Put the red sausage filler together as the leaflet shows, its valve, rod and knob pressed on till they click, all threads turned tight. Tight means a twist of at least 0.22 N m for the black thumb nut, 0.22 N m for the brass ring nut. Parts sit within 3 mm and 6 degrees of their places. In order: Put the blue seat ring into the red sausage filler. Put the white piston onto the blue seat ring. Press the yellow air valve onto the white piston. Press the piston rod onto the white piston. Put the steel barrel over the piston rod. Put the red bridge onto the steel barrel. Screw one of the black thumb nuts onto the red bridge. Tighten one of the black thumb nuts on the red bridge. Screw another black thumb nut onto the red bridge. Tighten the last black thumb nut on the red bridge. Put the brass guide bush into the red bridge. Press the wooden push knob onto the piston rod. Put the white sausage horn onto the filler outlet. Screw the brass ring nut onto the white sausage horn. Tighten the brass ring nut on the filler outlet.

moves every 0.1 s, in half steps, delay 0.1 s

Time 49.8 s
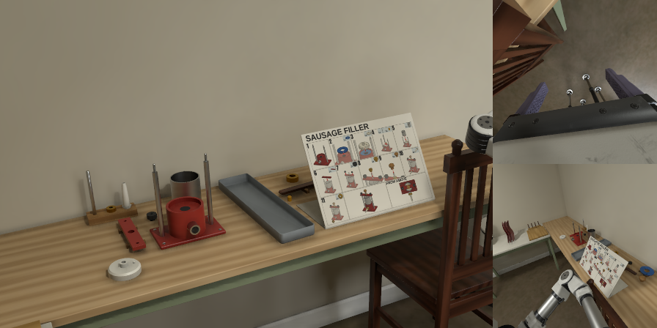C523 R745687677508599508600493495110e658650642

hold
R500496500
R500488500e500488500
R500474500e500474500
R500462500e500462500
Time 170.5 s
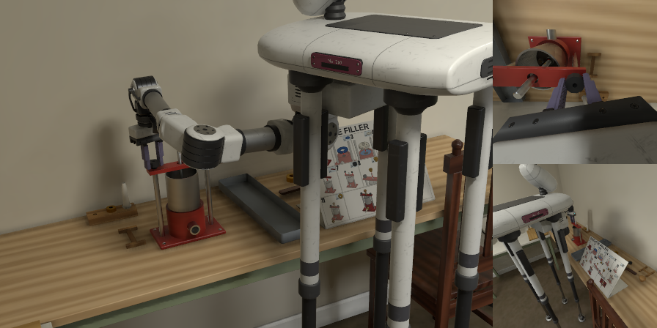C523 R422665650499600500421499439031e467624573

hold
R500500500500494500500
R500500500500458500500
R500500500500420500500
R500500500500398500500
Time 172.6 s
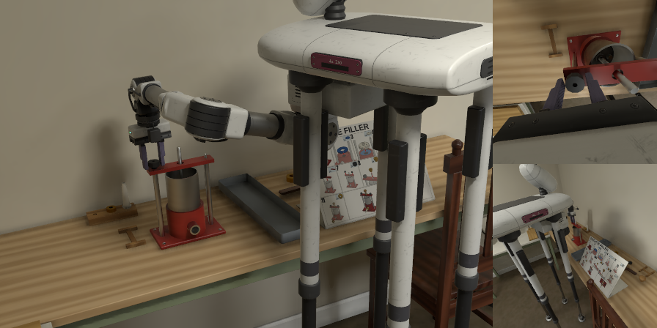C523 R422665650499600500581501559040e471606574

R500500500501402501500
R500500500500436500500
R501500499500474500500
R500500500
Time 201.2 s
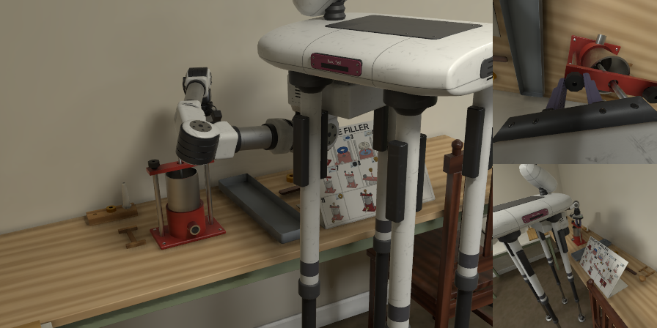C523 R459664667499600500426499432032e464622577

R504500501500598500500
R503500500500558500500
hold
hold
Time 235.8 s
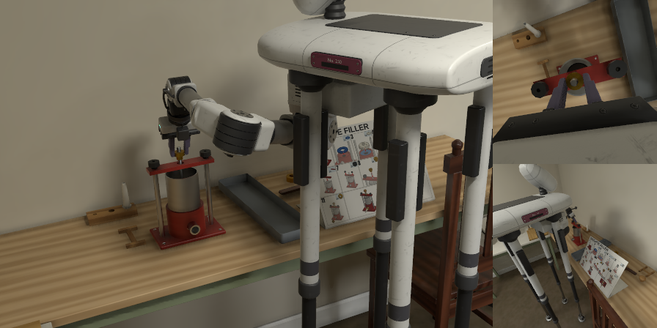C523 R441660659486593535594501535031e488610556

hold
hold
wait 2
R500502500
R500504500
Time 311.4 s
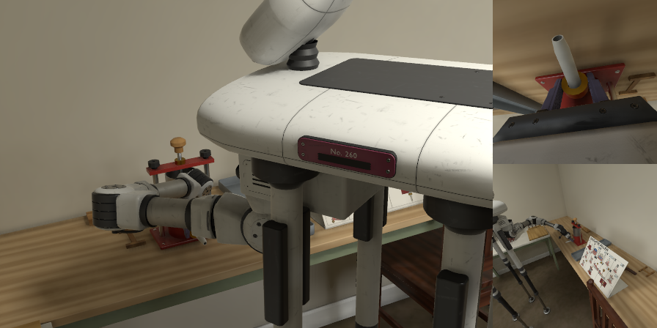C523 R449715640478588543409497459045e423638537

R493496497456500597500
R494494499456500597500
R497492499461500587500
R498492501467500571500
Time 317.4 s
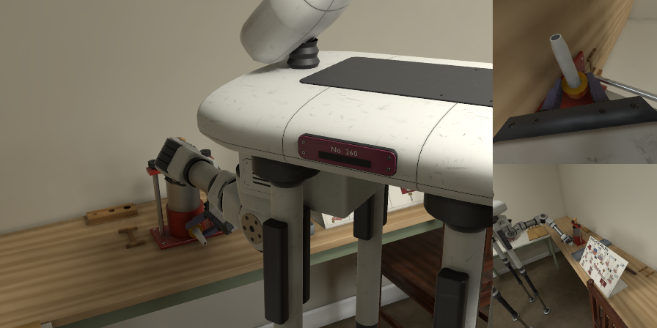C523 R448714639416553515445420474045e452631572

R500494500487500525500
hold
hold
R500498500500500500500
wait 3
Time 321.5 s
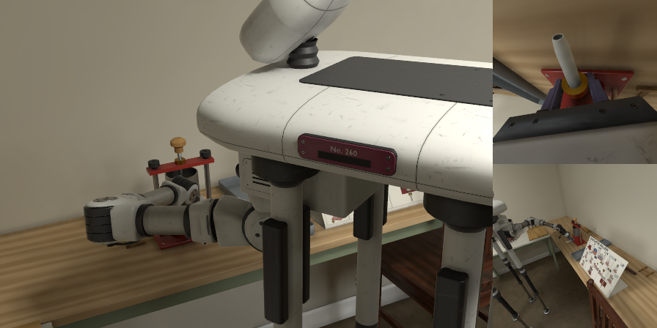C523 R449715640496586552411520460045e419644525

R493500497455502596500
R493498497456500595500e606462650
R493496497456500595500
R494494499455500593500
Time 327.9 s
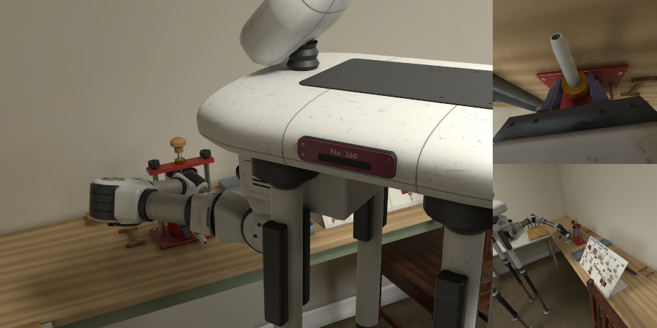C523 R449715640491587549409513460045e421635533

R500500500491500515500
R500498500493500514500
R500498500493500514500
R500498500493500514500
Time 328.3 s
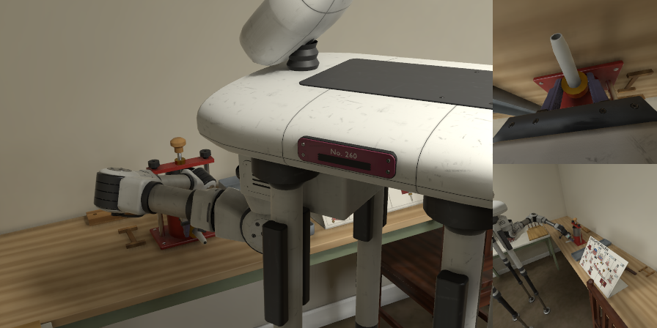C523 R449715640482587545409502459045e423632538

R500498500491500515500
R500498500491500515500
R500498500491500515500
R500498500491500515500
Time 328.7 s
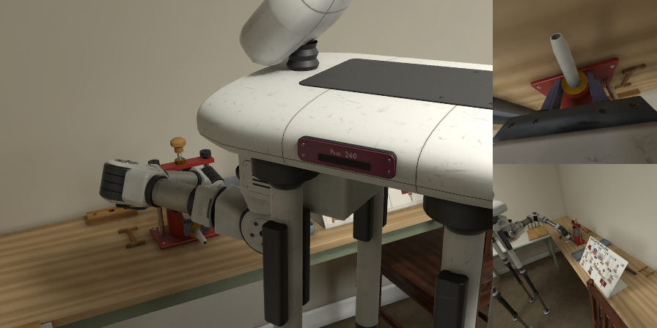C523 R449715640472587540409489459045e426630543

R500498500492500517500
R500498500492500517500
R500500500501500497500
hold
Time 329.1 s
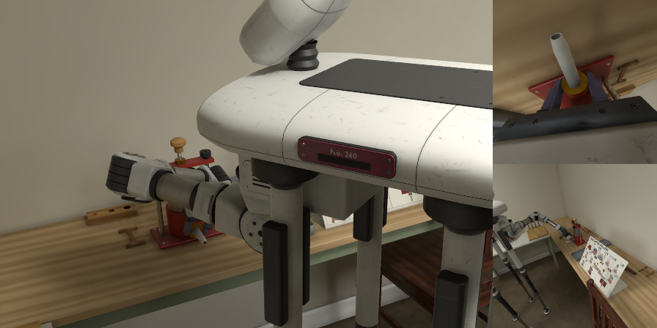C523 R449715640463585536411478460045e429628548

hold
hold
hold
R500500500499500503500
R500500500497500507500
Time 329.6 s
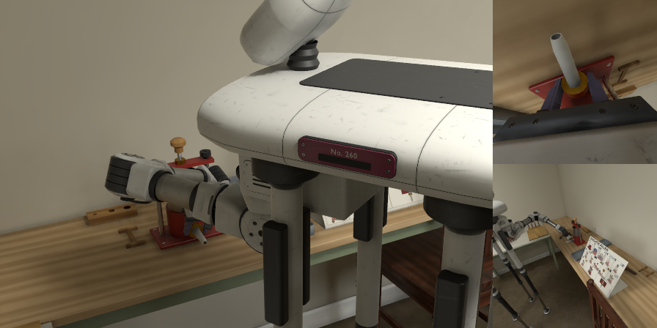C523 R449715640465586537410481460045e428628546

hold
hold
R500500500498500504510
hold
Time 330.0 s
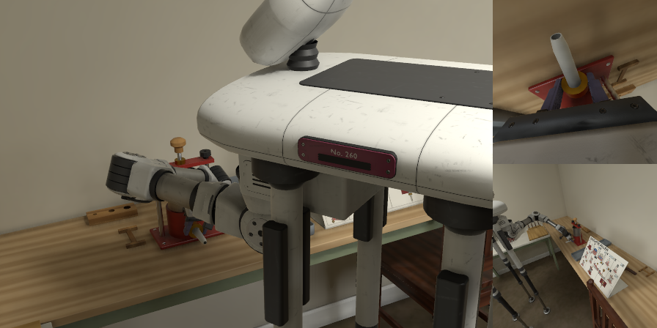C523 R449715640464586537411480460045e429628547

hold
hold
hold
hold
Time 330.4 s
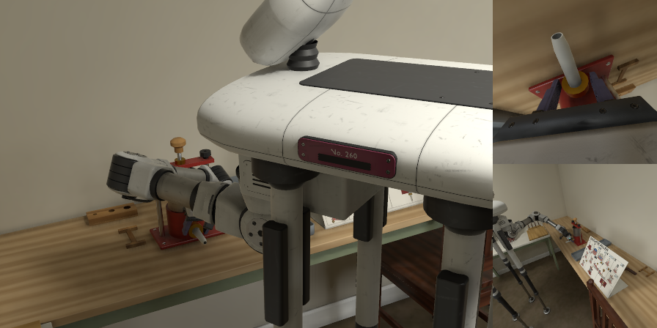C523 R449715640463586536411479460055e429628548

hold
hold
R504488495502500499500
R510474489502500496503
R515454483501500494500
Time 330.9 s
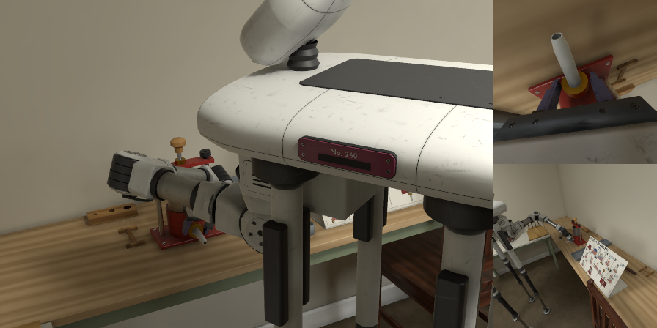C523 R449714640463585536411478460055e429627547

R519436478500502493512
R523410473496506486500
R525394469493508478519
R524392470493508474500e483454444
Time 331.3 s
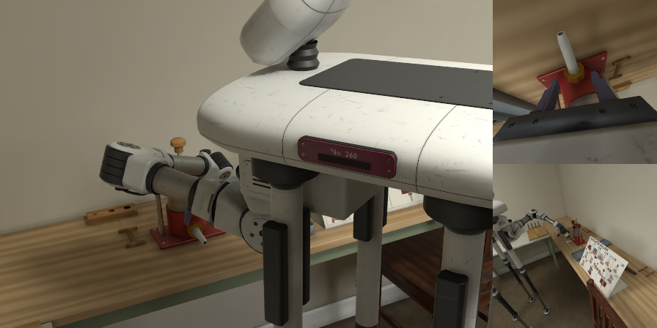C523 R453701635469588537409484462067e427619542

R520404475494508475503e485470450
R512430482493506481500
R510454489495504489500
R504480495498502494500
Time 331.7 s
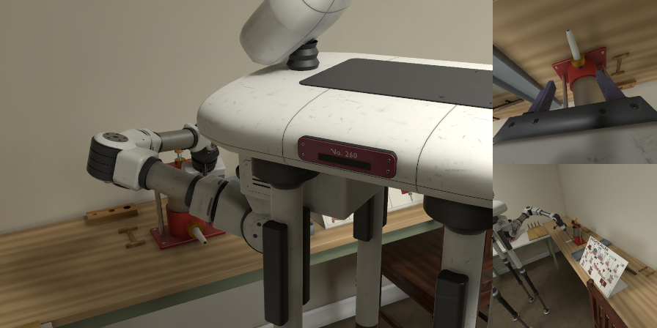C523 R457683630484592534406496467077e424611532

R502494499
R500500500
hold
hold
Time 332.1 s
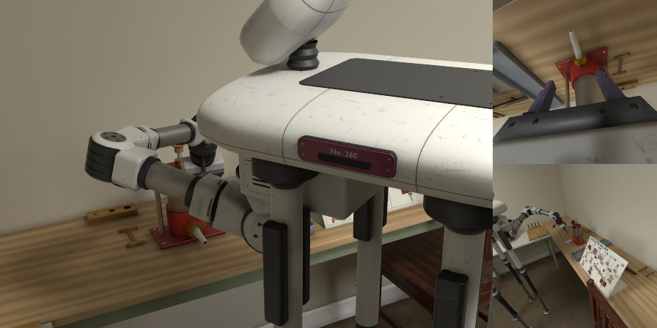C523 R458679629488594533405499468077e424611531

hold
hold
hold
hold
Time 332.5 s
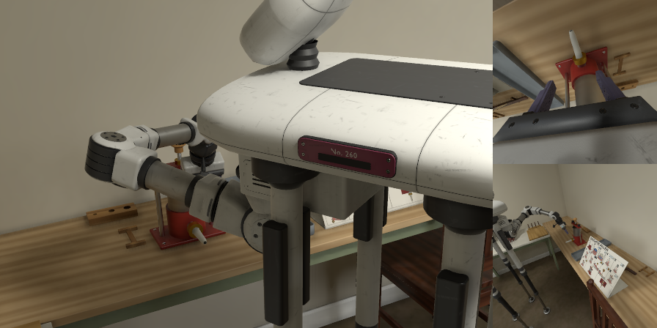C523 R458679629488594533405499468077e424611531

hold
hold
hold
hold
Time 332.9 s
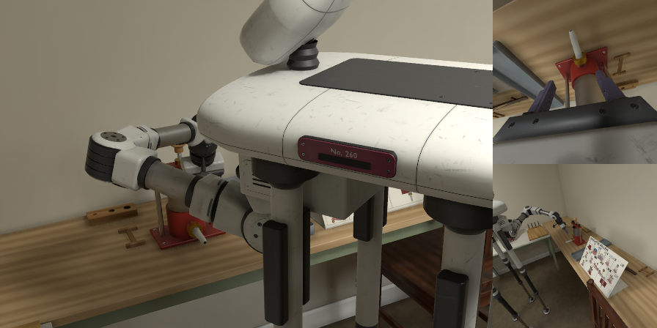C523 R458679629488594533405499468077e424611531

done
